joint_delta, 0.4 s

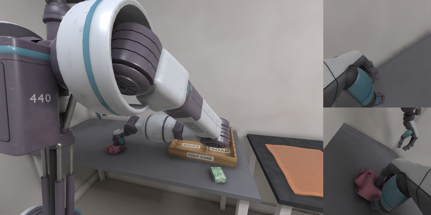R joints 58 28 -87 112 26 -44 29, 462 181 27, 9 17 -98, 43 88 19, 29, tips 21 35 153, 30 89 153, 6 81 155. L joints 80 75 -90 99 45 -32 50, 701 496 138, 14 0 -99, -99 0 -14, 38, tips 22 -29 153, 30 -87 155, 6 -87 154. Torso joints 548. Base. Camera -280 -378 558, 91 31 -29, 31 -95 -4

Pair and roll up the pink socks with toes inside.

R507492491489503494503494t500505500i500503501m500497499 L501500500499503501497501t500500500m500500501 B500500500
